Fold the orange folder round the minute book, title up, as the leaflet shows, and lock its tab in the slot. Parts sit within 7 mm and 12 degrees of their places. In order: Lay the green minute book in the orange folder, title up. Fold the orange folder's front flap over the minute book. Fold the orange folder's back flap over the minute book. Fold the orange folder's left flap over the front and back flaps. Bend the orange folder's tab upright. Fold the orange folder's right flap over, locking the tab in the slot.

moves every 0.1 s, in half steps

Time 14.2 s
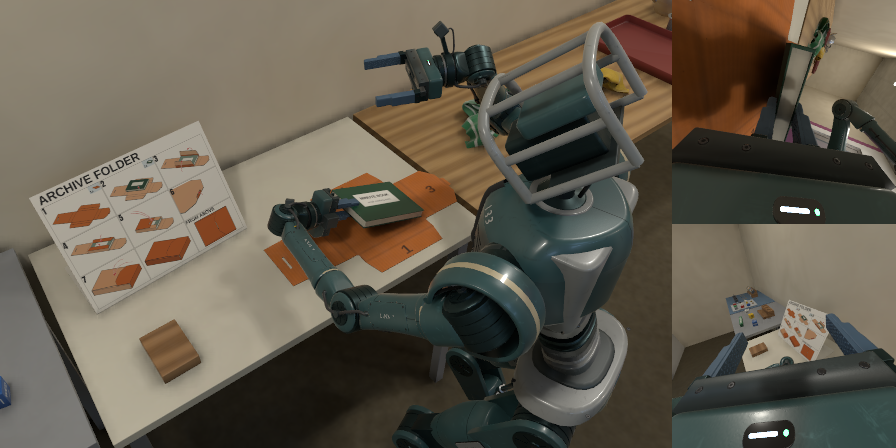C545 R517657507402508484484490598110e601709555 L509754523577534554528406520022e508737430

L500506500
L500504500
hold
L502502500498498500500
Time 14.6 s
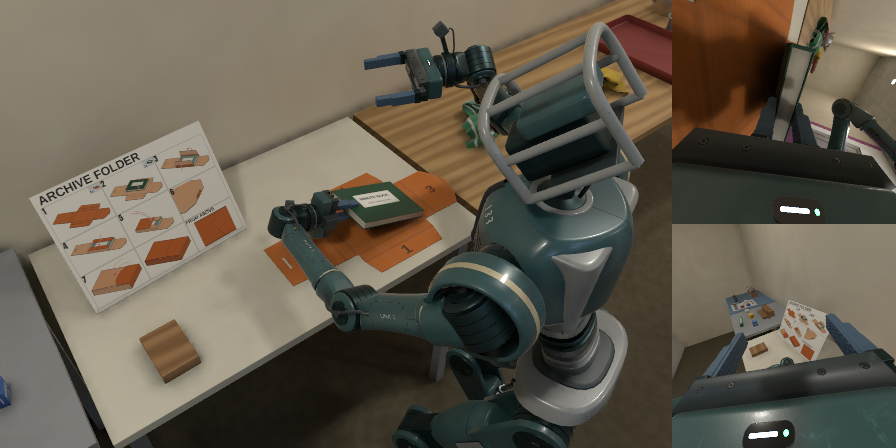C545 R517657507402507484484490598110e601709555 L509754523577533555527406519022e508737430

hold
hold
L500508500497500503534
L500514500495500505500
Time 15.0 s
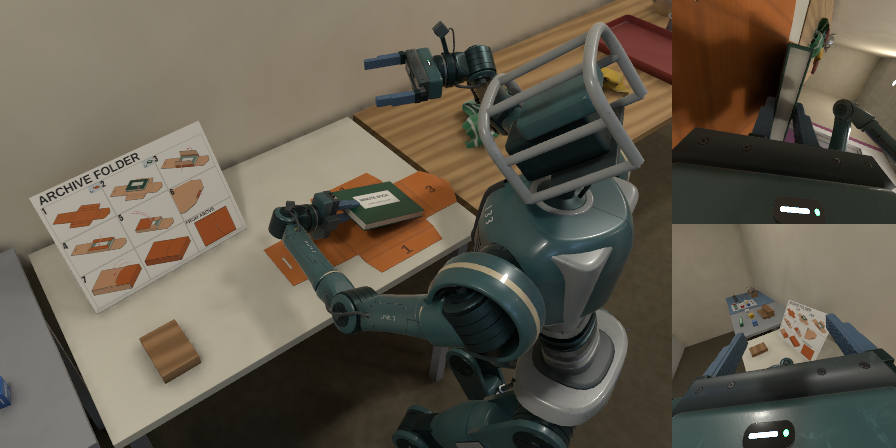C545 R517657507402508484484490598110e601709555 L509755523576534555528406520030e509737430

L498524499492500510500
L495530497489500515500
L493530496486500518500
L493524496484500520500
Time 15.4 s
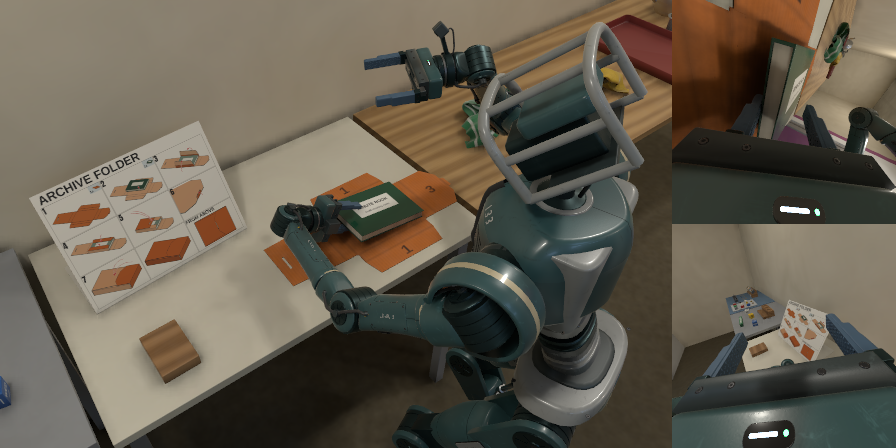C545 R517657507402508484484490598110e601709555 L508762523572547551538412527056e508737430

L493516496486500520500
L490508494488500517500
L483502488493500512500
L475500481496500507500
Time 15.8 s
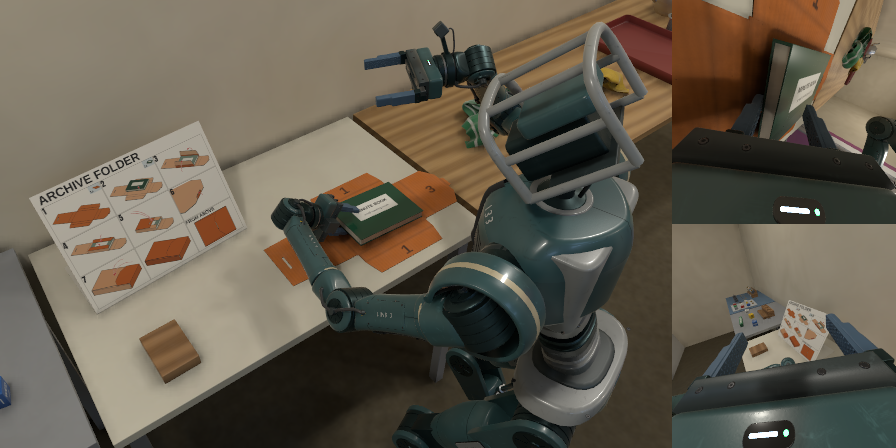C545 R517657507402507484484490598110e601709555 L506763521566558548547418533056e506735429

L473498482497500503500e493496496
L478492487497502503500
L487476491
L492460494
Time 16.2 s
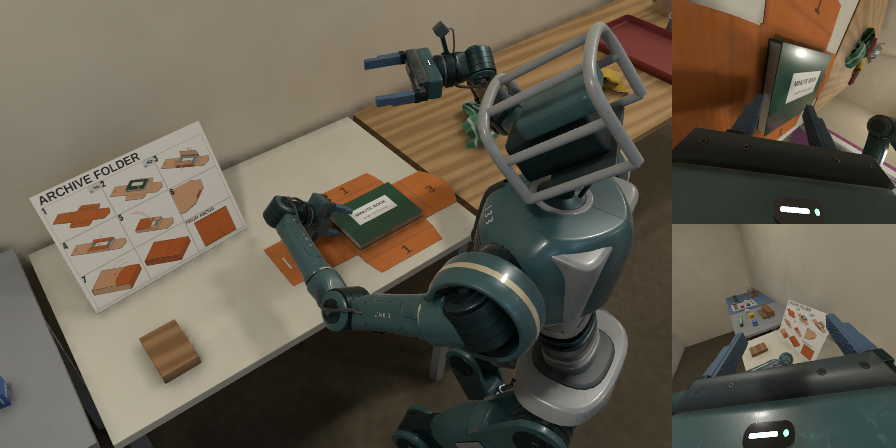C545 R517657507402507484484490598110e601709555 L501760518565560546549420535056e504734428

L495452495
L495456497
L498470499
L498484500
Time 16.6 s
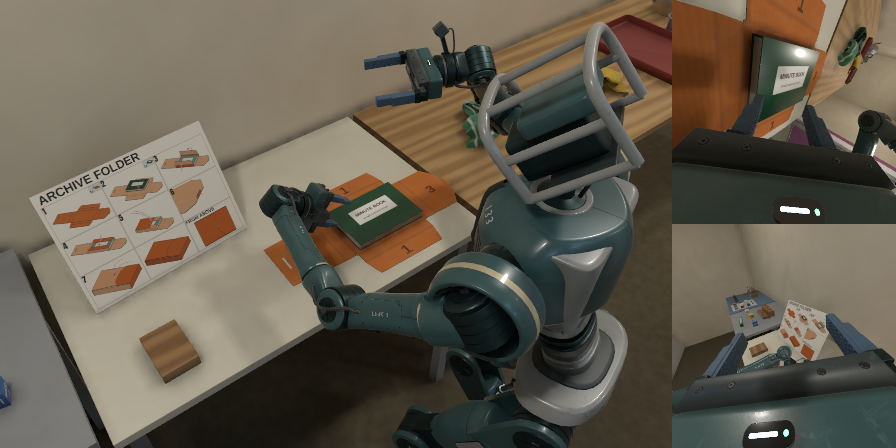C545 R517657507402507484484490598110e601709555 L501752517565560546549420535056e502732427

hold
hold
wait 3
L502502500
hold
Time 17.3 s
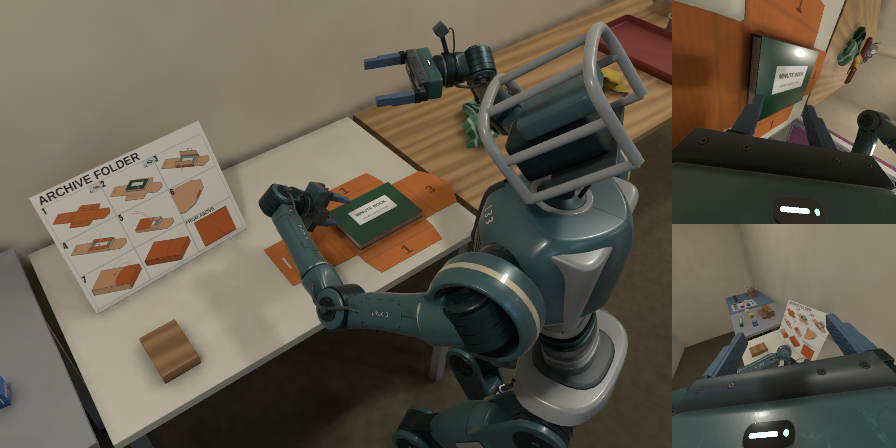C545 R517657507402507484484490598110e601709555 L501752517565560546549420535056e502732427

L500502500
hold
hold
R509526510501498494460 L515502494500500502460
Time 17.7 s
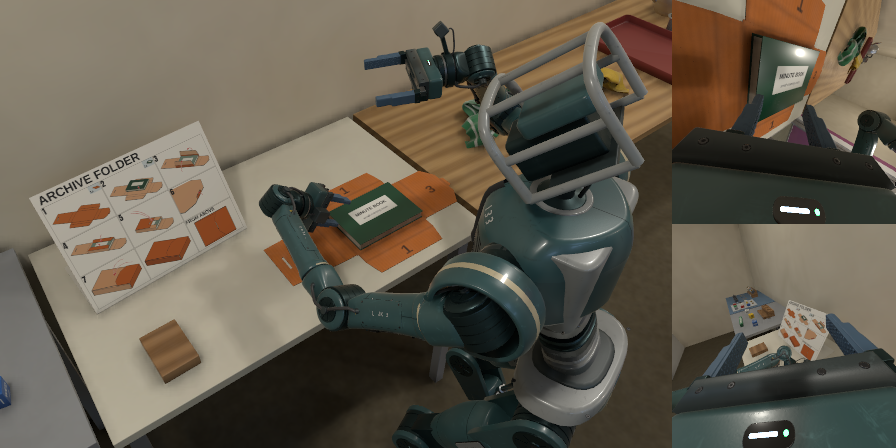C545 R517657507402507484484490598110e601709555 L501752517565560546549420535056e502732427

R518556524501494487460 L532506486499500502460
R528584538502490481460 L551510479495500505460
R532602546502490477460 L560510475496500507460
R535612549502490475460 L567512471496500507465e521542470
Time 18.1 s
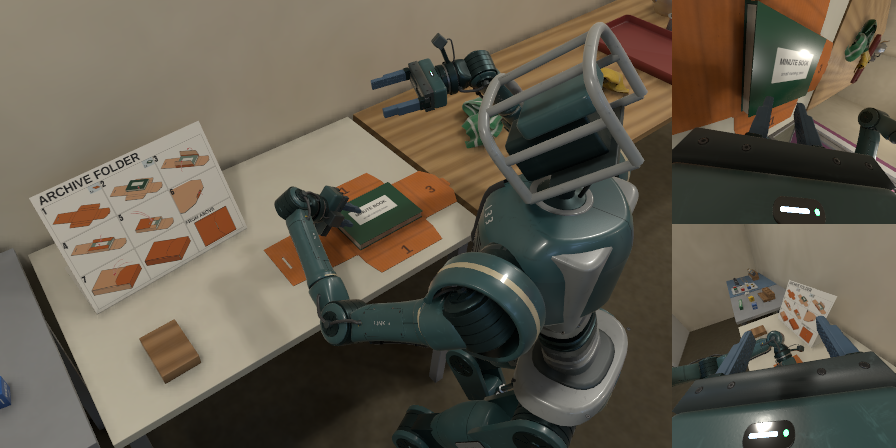C545 R522673514404520479477491597081e618715556 L510754514563564545552423537026e504738422

R537616549503488472460 L567512471495502505500
R537614549503488472460 L567512471495502505500
R535614549505488472460 L565514472495502505500
R535616551506490474460 L564518474495502505500
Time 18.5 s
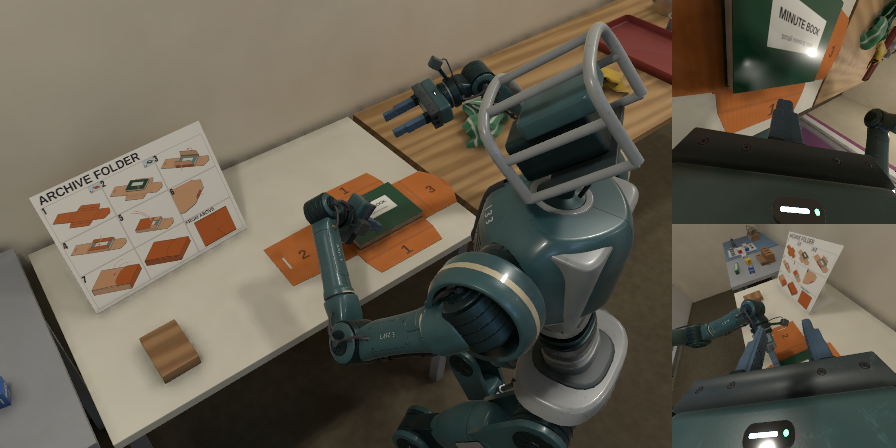C545 R529694523411537472468494595049e638718553 L523756508560568542556427539000e508746415

R537614551506490474460 L560522475495500505500
R537614549508490473464 L556530476
R537616549508488473500 L552536477
R537616551508488473500 L541536484500502500500
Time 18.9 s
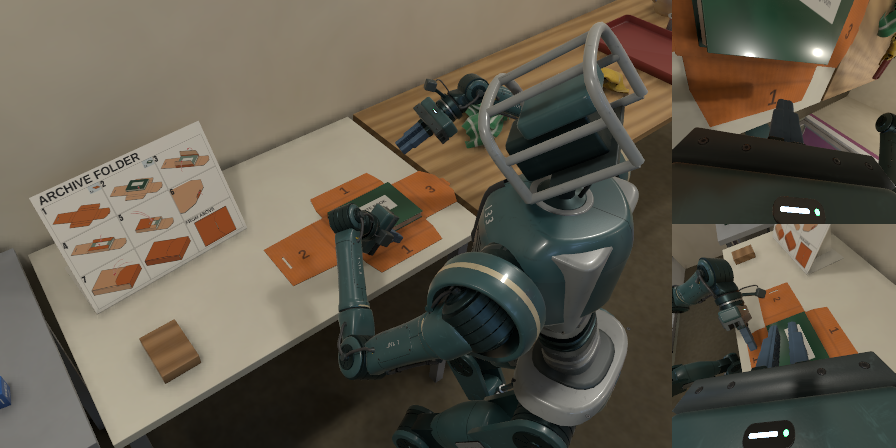C545 R537718534422554468460497592013e650718550 L535762503558571541558429541000e512751410

R537616551510490473500 L530534488e523520484
R537614549510490473500 L515528492
R534612545510490475500 L505518497
R529608540509492479500 L500510500
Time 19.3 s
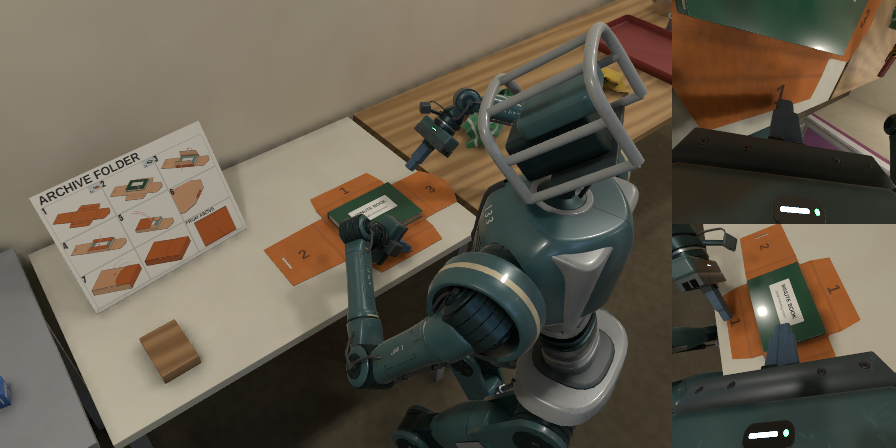C545 R545746545438571466451500587000e652719549 L540769501558571540558429540000e516754407

R524604531508494484500
R515590517 L498502500
R506574507
R500550502
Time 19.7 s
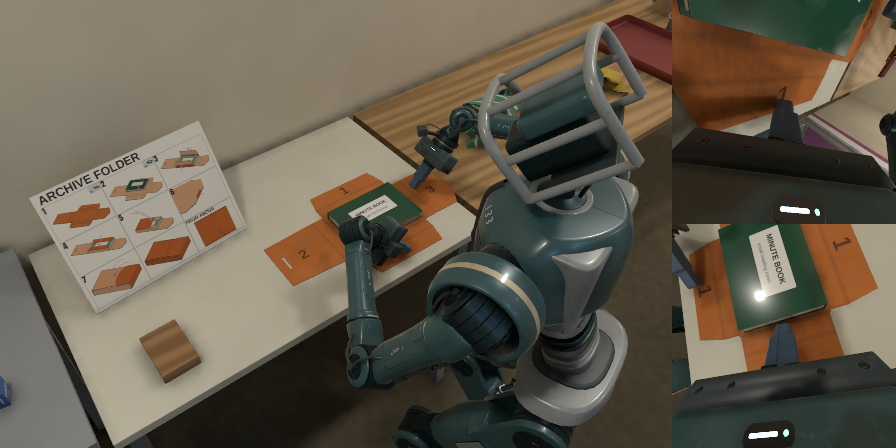C545 R548765550444576467449500586000e651724547 L540769501558571540558429540000e516754407

R498528500
R500512500
hold
R500500500
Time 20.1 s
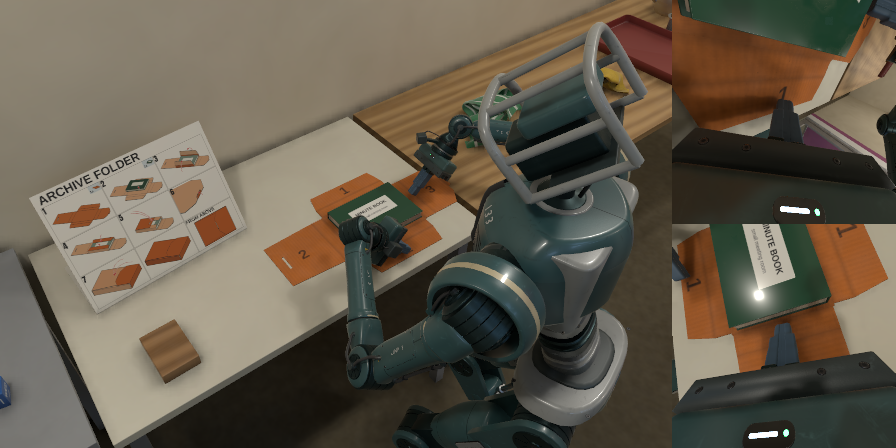C545 R548769550444576467449500586000e651725546 L540769501558571540558429540000e516754407

hold
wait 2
R494504493 L500506500
R488508486 L500512500
R485508483 L502514500
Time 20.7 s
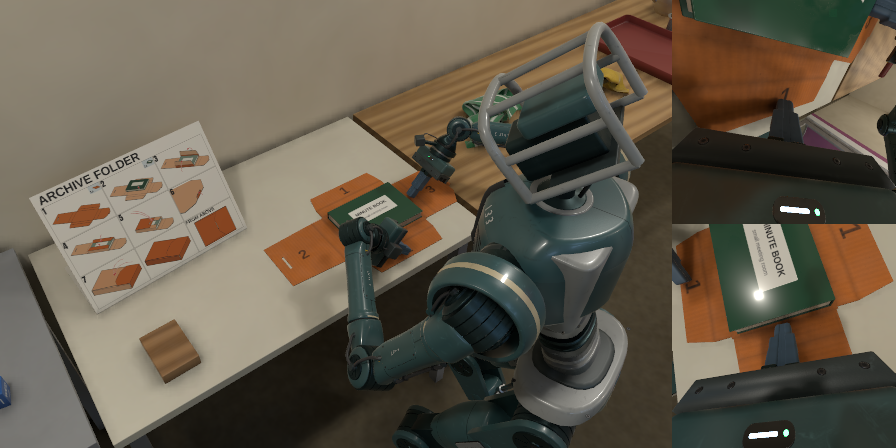C545 R547770548444576467449500586000e650726546 L540771501558571540558429540000e516754407

R485504487 L500510500
R487504491
R490502494
R493500496
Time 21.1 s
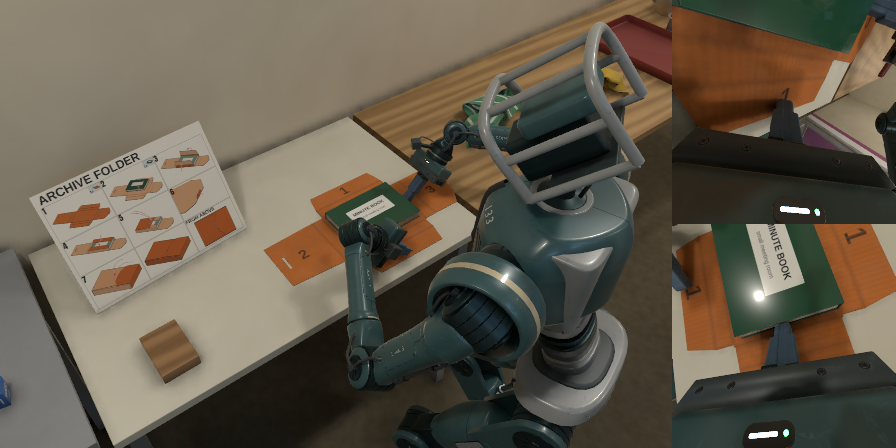C545 R545771546444576467449500586000e648728546 L540771501558570541558429540000e516754407

hold
R498500499
R498498500 L502508500
R500486500 L503496497
R500474500 L506486492
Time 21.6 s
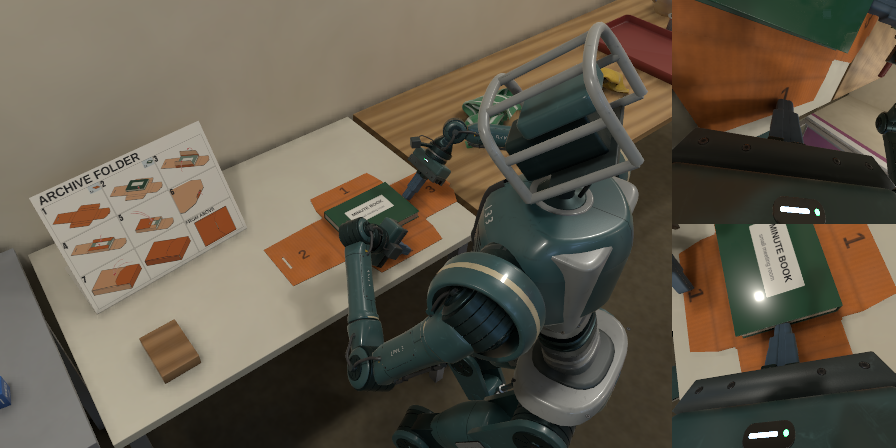C545 R544769546444576467449500586000e648728546 L541770501558571540558429540000e516754407

R484466494500508498500 L518480473
R463466482500516498500e476512502 L527482458
R440478467500522500500 L526494463
R431494461500524502500 L517502477
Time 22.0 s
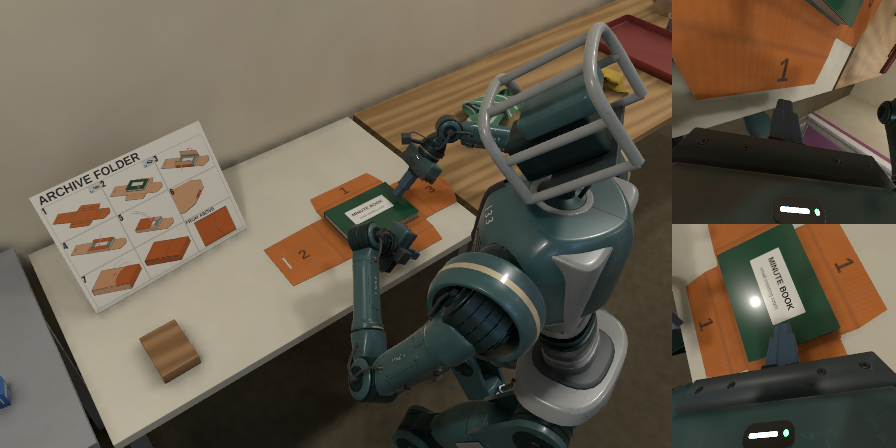C545 R537763542442577473458500591000e643730547 L545767494558571540559430540000e516756402

R448506472500518500500 L510504489
R474510486500510500500 L503502495
R493508496
R498506499
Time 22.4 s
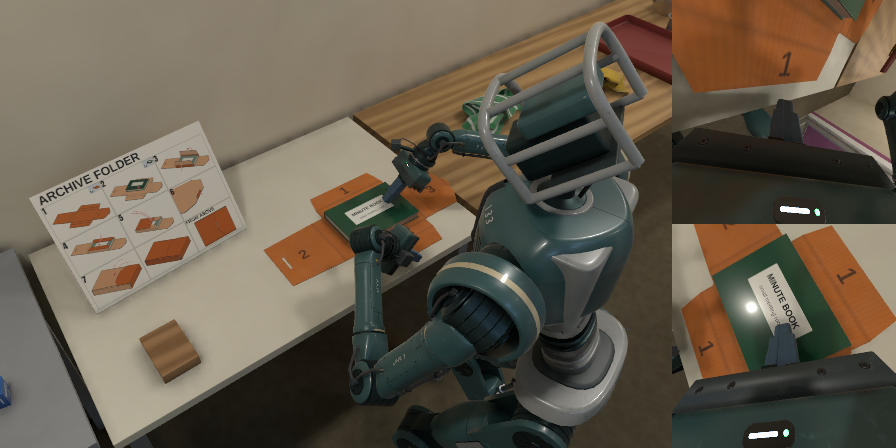C545 R530765538439576478466500594000e637734545 L546768493558571540558429540000e517756400

hold
L500500500
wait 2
R500506500
R502516500
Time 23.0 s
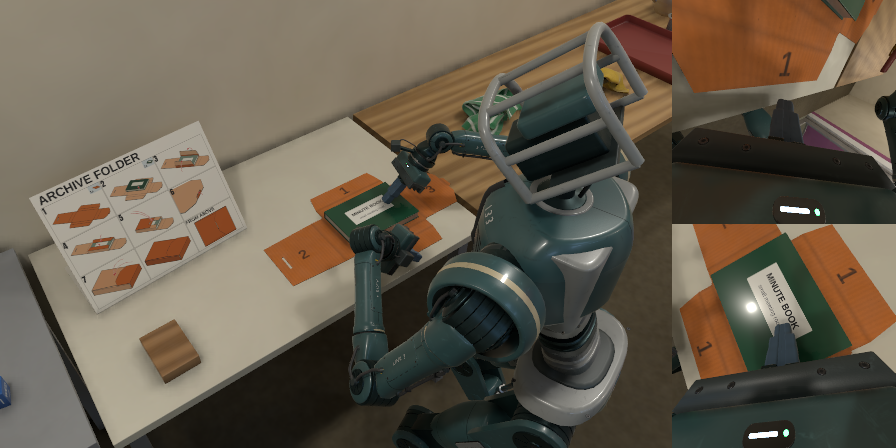C545 R530765538439576478466500594000e637734545 L546768493558571540558429540000e517756400

R502520500
R502520501
R502522501 L500502500
R502520501
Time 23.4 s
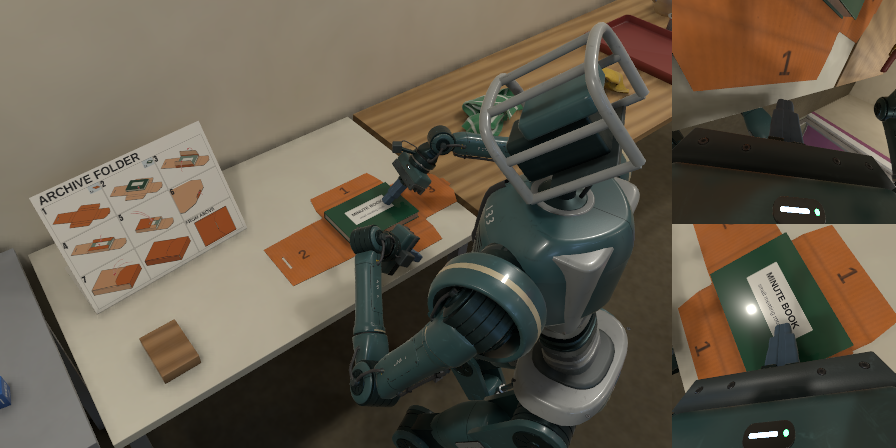C545 R530766538438575478466499594000e638734545 L546768492558571540558429540000e517756400

R502518500
R502516500
R504514499
R505514497
R509514494
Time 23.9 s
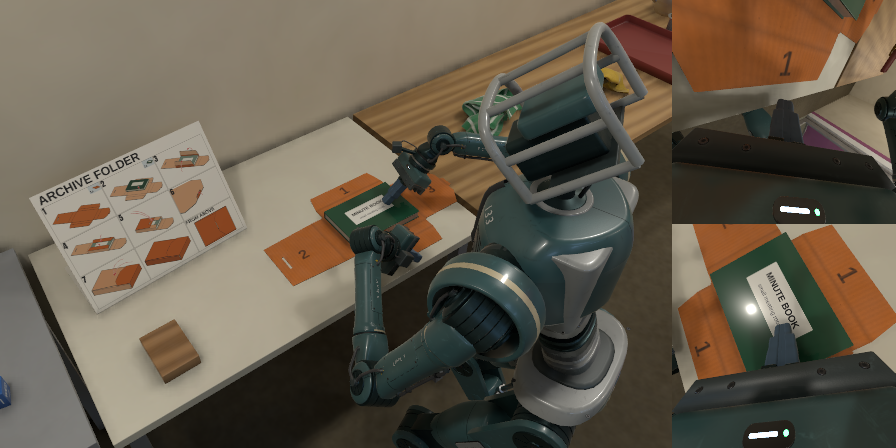C545 R530766538438575478466499594000e638734545 L546768492558571540558429540000e517756400

R512514491
R514514490
hold
R507512494
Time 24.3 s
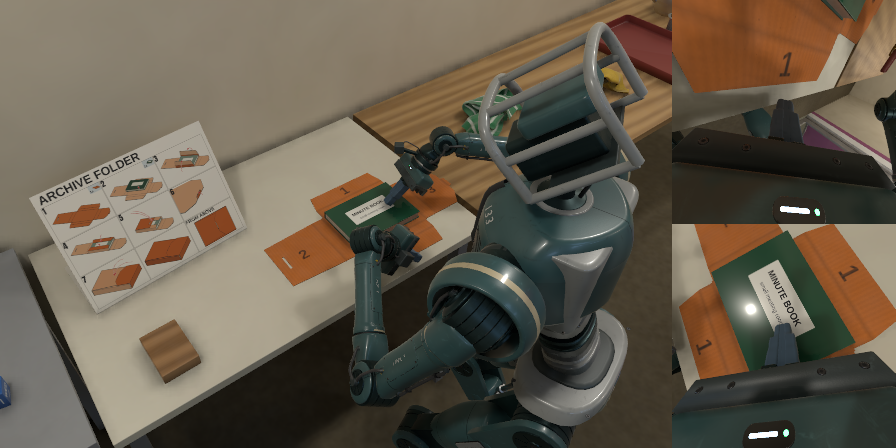C545 R531766537438575479466499594000e640734545 L546768493558571540558429540000e517756400

R503512497
R501514498
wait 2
R498492500 L489498515
R491472504499498496500 L481500530
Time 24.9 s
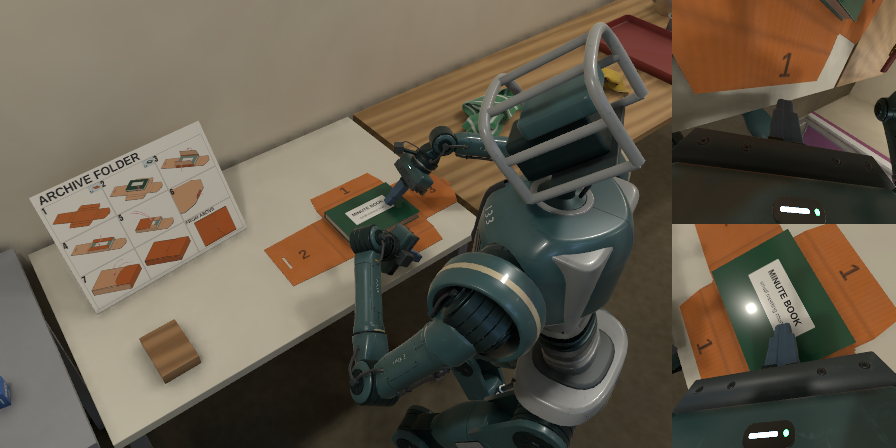C545 R531766537439576478466500594000e639734545 L546768494558571540558429540000e517756401

R459468525500488500500 L475508539
R430482542500478500500 L474518537
R412492553500472500500 L481522525
R414498552500472500500 L493518512
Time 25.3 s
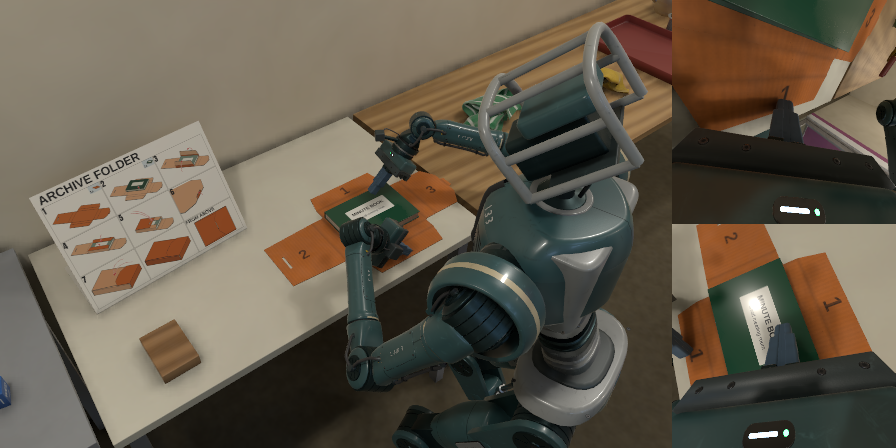C545 R521761543442576471456500590000e622733547 L541770500558571540558429540000e515754407

R434516541500478500500 L499512502
R459538527500486500500 L499512502
R485542508
R502532493502498500500
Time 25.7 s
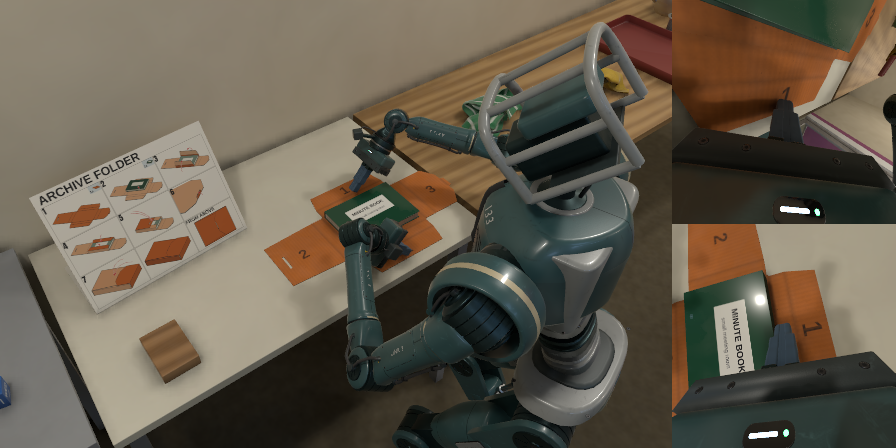C545 R508766550447576463443501582000e608732546 L541771501559570540558429540000e515754407

R509518487
R510508489
R506502492
R503502495
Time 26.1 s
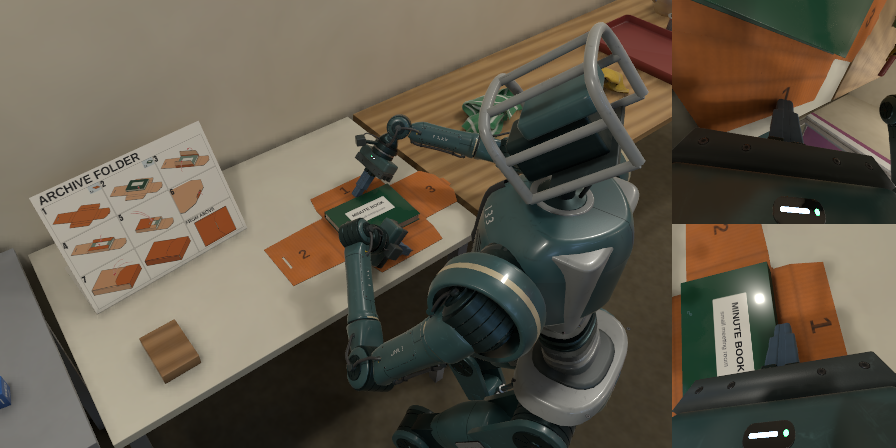C545 R510769548447577464443500582000e610734546 L541771501559570540558429540000e515754407

R501502496
R501502498
hold
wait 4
R497500505 L500498500
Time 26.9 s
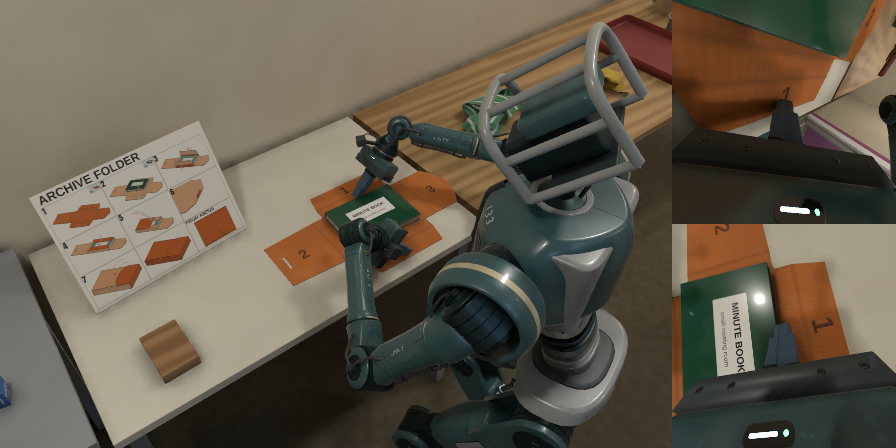C545 R510769547447577464443500582000e611734546 L541771501559570540558429540000e515754407

R494496510 L503484495e504502499
R495472512 L517478475
R505450505500504500500 L531482457
R535458485500514500500 L527494458
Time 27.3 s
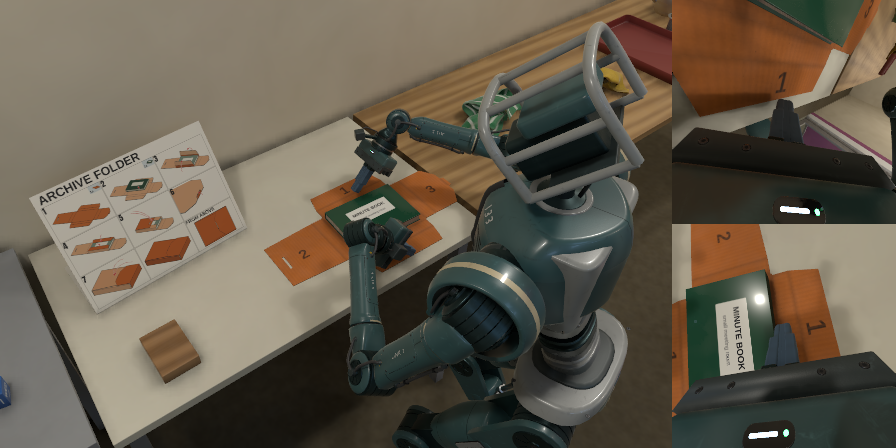C545 R510763549447577464444500583000e610732547 L544767496558571540558429540000e516755404

R568484465500526500500e597514501 L518502473
R585502452500532500500 L509504487
R586508450500532500500 L505504495
R557512465498520500500
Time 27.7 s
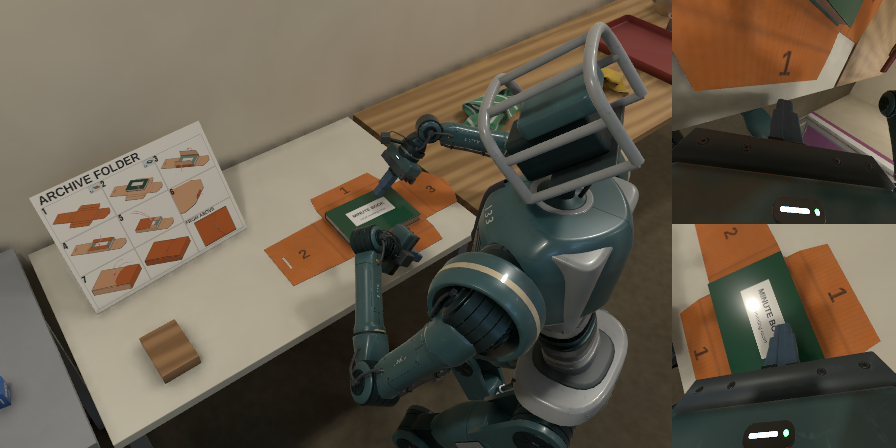C545 R526762540441577476463500593000e632733547 L546768492558571540558429540000e517757400

R527514483498508500500
R509512494
R503506497500502500500
hold
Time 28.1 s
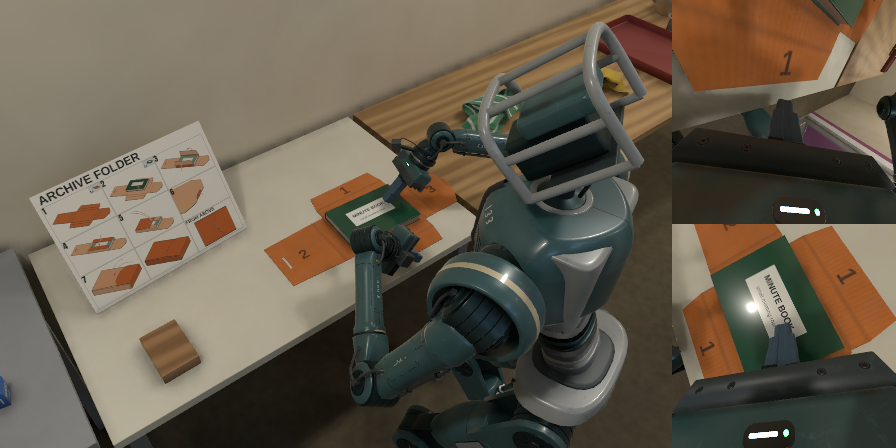C545 R530764538439577478467500594000e638733546 L546768492558571540558429540000e517757400

hold
hold
R500512500
R502532501
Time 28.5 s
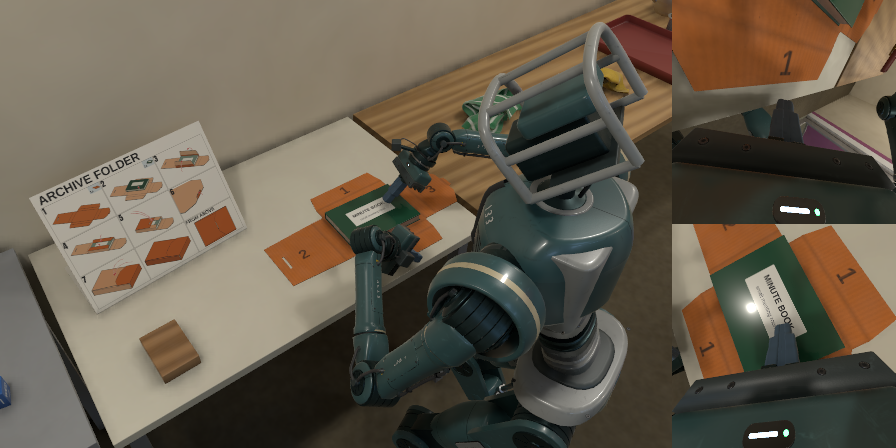C545 R530765538439577478467500594000e638733546 L546768492558571540558429540000e517757400

R504542501
R507548502
R507552502
R507550502
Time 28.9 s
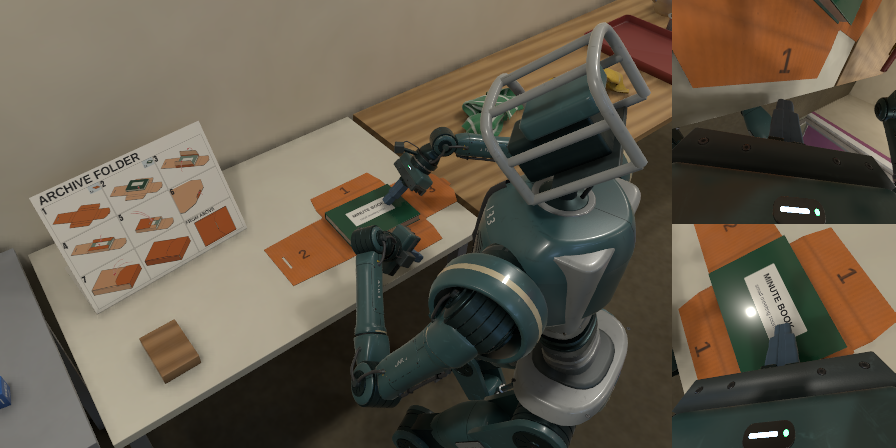C545 R530766538436574478467499594000e639734545 L547768492558571540559429540000e517756400

R506548501
R506546501
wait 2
R504544501 L497502503
R504542501 L497508505
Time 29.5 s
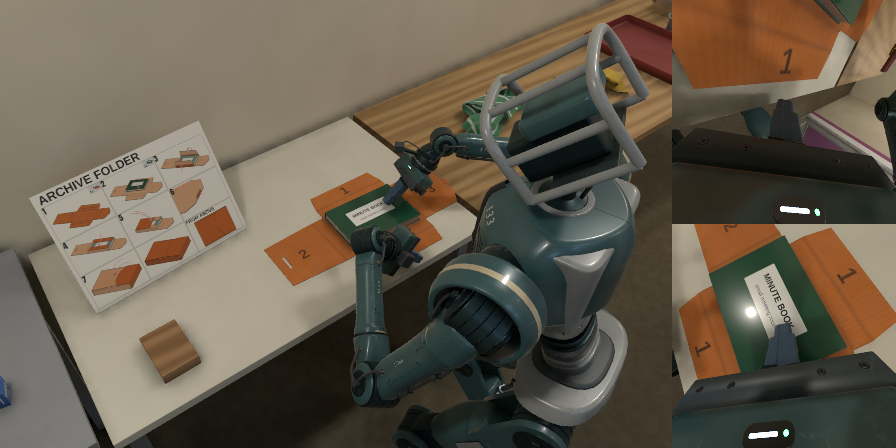C545 R530766538436574478467499594000e639734545 L547768492558571540559429540000e517757400

L497512505
L499514504
L499512504
L499514502
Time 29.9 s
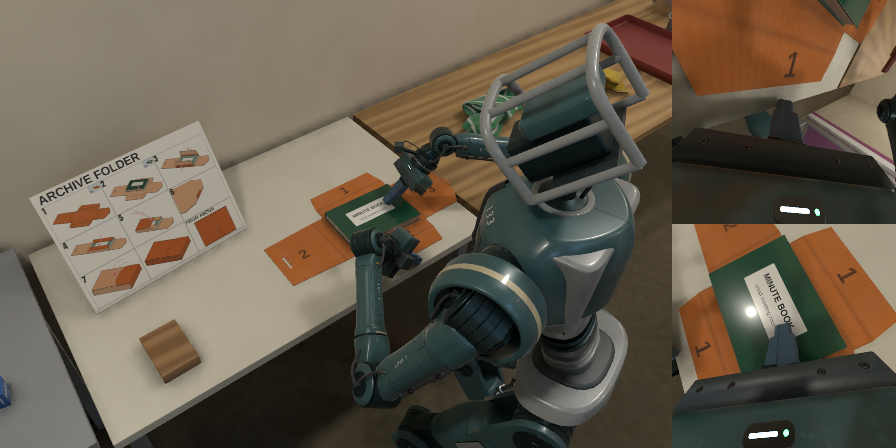C545 R530766538436574478467499594000e639734545 L546770493558571540558429540000e518757400

L499514502
L499514502
L499502502
hold
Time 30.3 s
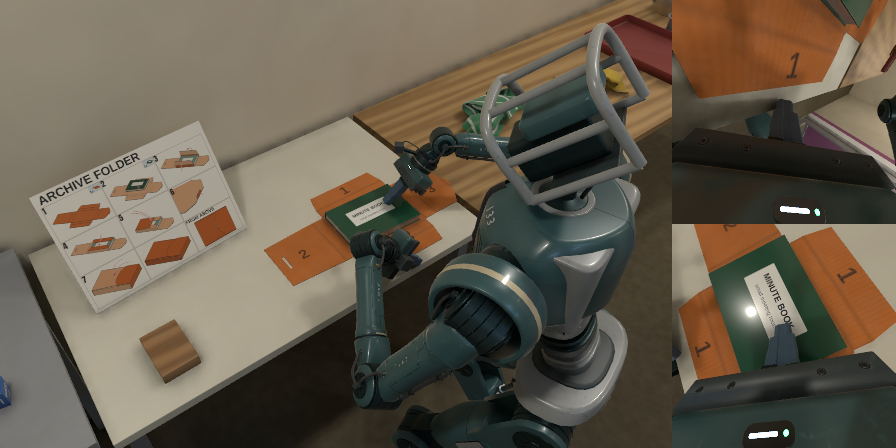C545 R530766538436574478467499594000e639734545 L546771492558571541558429540000e518757399

hold
hold
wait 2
L486502518
L476502529500498498500
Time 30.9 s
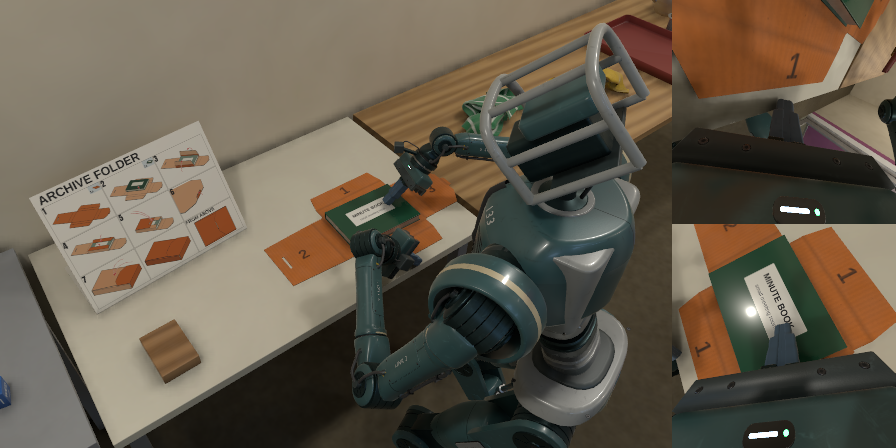C545 R530766538436574478467499594000e639734545 L546771493558571540558429540000e517757400

L480502526
L489502513
hold
hold
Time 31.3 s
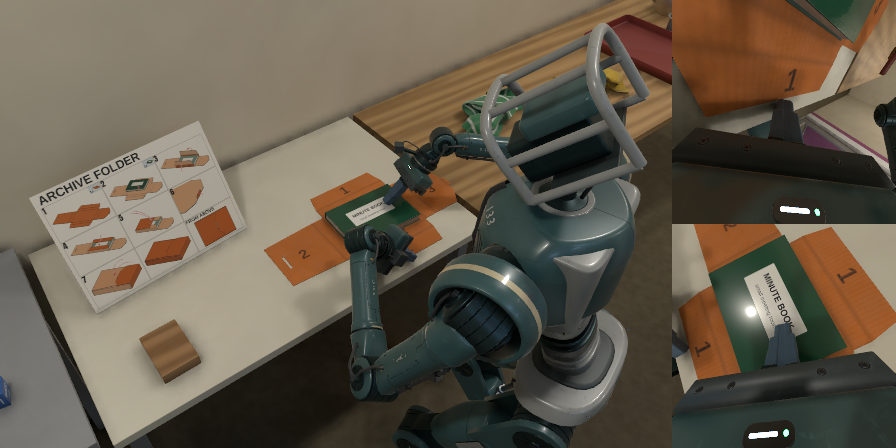C545 R530766538436574478467499594000e639734545 L544771496559570540558429541000e517756402

hold
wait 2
L494502508505504505500
L493502506510512508500
L493500506520522514500
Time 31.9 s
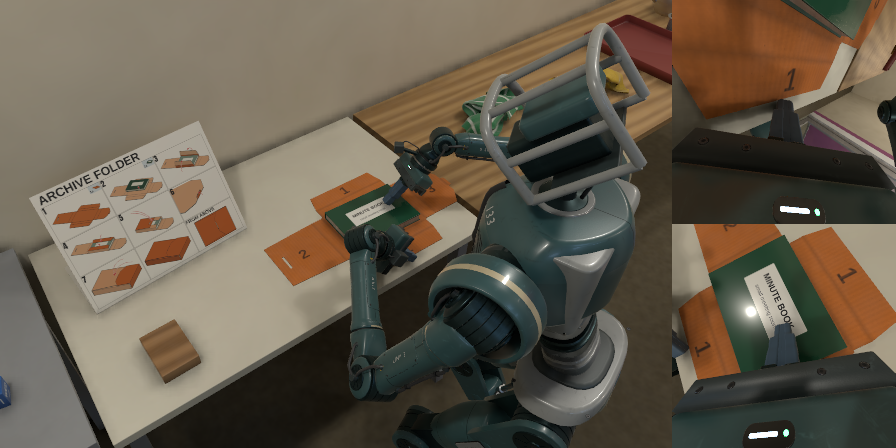C545 R530766538436574478467499594000e639734545 L544771496559571540561429536000e516755403

L493498504530530519500
L491498504539540525500
L490498502545550530500
L488500503549556533500
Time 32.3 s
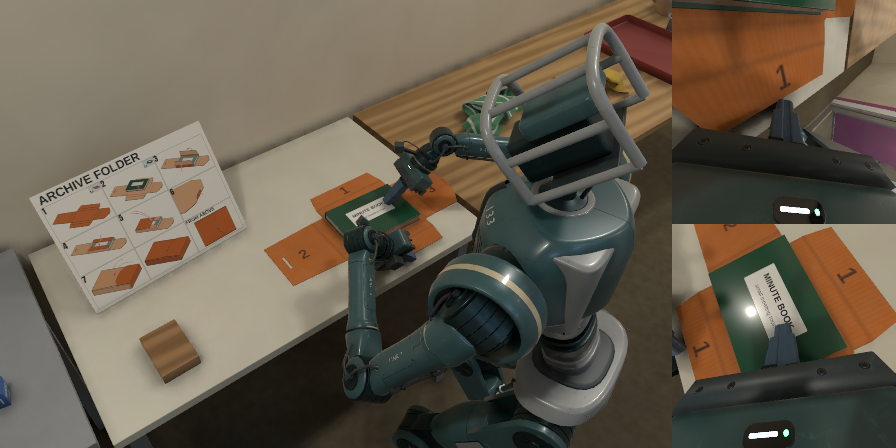C545 R530766538436574478467499594000e639734545 L543770495559571540577437499000e513754401

L486500503554560536500
L485500506557564539500e484490496
L483500506557566539500
L482498509557564539500
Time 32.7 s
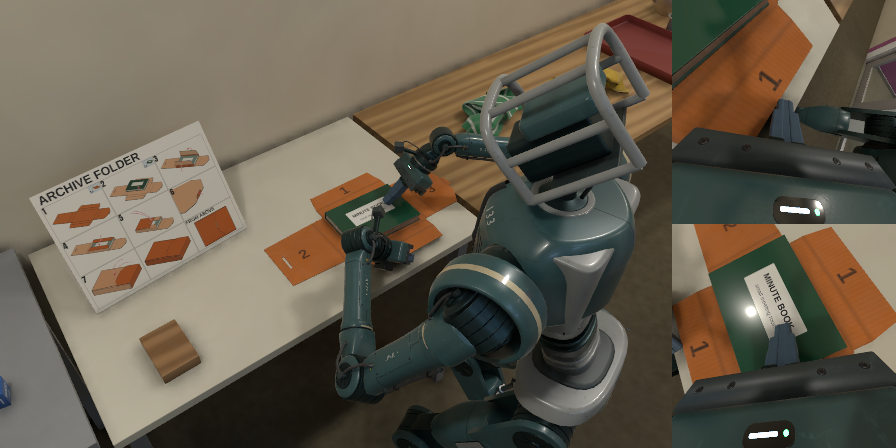C545 R530766538436574478467499594000e639734545 L542770494559570539575470442000e509751400

L482494509557564539500
L482480511557564539500
L483466513554560536500
L480458517542548529500
